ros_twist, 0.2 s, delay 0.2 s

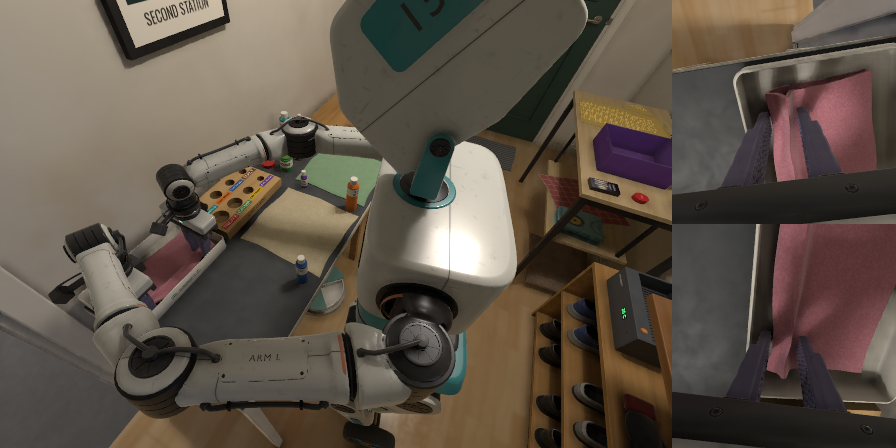R 588 -5 30, 10 -3 -99, 97 -21 10, 31. L 629 180 30, 10 -2 -99, 97 -22 10, 31. Base. Camera 132 396 728, 13 -65 -75, -97 -25 5

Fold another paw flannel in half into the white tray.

right_twist: {linear: {x: 0.000, y: 0.001, z: 0.065}, angular: {x: 0.00, y: 0.00, z: 0.00}}
right_gripper: {position: 0.031}
left_twist: {linear: {x: -0.001, y: 0.001, z: 0.069}, angular: {x: 0.00, y: 0.00, z: 0.00}}
left_gripper: {position: 0.031}
cmd_vel: {linear: {x: 0.000, y: 0.000}, angular: {z: 0.00}}
